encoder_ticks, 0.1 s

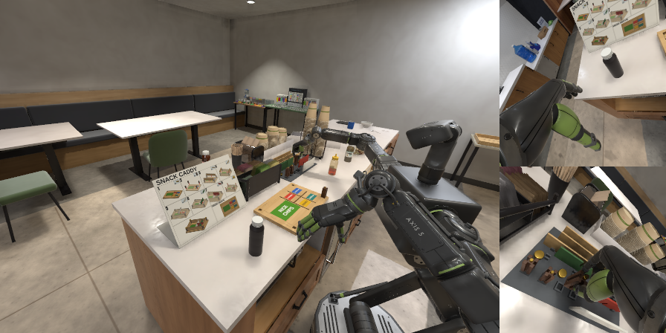R joints -12 99 15 82 82 -59 29, 460 -623 336, 1 -1 -100, 86 -50 1, 9, tips 15 29 124, 15 62 126, 7 44 67, -10 41 59, -21 41 54. L joints 113 70 -76 120 86 -93 48, 419 287 453, 0 1 -100, -100 1 0, 96, tips 15 12 123, 21 -106 124, 4 -106 125, -13 -107 122, -28 -104 102. Torso joints 402. Base. Camera 554 786 888, 15 -89 -43, -98 -19 4
1906,3178,2216,2978,2976,1371,2374,9,15,29,124,15,62,126,7,44,67,-10,41,59,-21,41,54,3330,2842,1183,3408,3024,991,2598,96,15,12,123,21,-106,124,4,-106,125,-13,-107,122,-28,-104,102,402,0,0,2048

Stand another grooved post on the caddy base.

1936,3216,2230,3014,2992,1317,2411,0,16,35,123,16,56,124,7,44,66,-10,42,59,-21,41,53,3330,2842,1183,3408,3024,991,2598,96,15,12,123,21,-106,124,4,-106,125,-13,-107,122,-28,-104,102,402,0,0,2048
